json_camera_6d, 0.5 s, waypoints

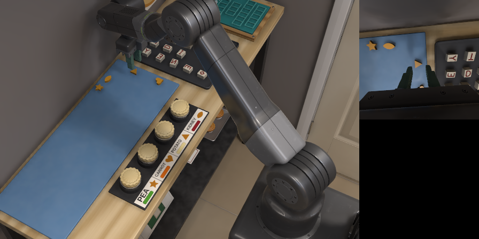R -143 -184 1618, 0 61 79, 49 -69 54, 31. Base. Camera 1226, 0 -61 -79
{"arm": {"position": [-0.143, -0.184, 1.618], "rotation": [-0.873, -0.382, 0.303, 0.487, -0.690, 0.535], "gripper": 0.031}, "base": [0.000, 0.000, 0.000]}

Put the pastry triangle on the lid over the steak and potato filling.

{"arm": {"position": [-0.145, -0.181, 1.625], "rotation": [-0.873, -0.385, 0.300, 0.488, -0.691, 0.534], "gripper": 0.031}, "base": [0.000, 0.000, 0.000]}
